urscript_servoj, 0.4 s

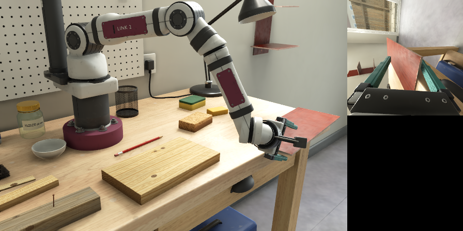R joints 69 73 78 70 71 103, 382 -408 15, 90 9 -43, -42 -3 -90, 80. Camera -373 -789 381, 62 71 -34, 76 -66 0
servoj([1.2071, 1.2776, 1.3538, 1.2281, 1.2459, 1.8032])
rq_move(0)

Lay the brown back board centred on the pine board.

servoj([1.2234, 1.2945, 1.3519, 1.2373, 1.3297, 1.7362])
rq_move(128)
